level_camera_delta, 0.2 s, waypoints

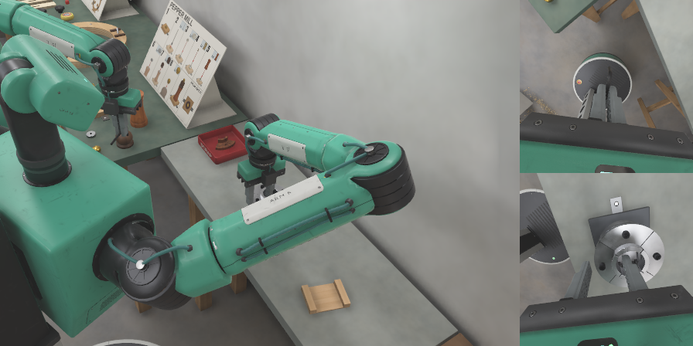R 43 867 882, -1 100 0, 86 1 51, 46. L -320 768 1009, -1 100 -1, 98 1 -20, 4. Base. Camera 1855, 3 66 75, 100 -5 0

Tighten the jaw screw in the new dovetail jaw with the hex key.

R501478499499502502479 L519502492500498500496 B500500500
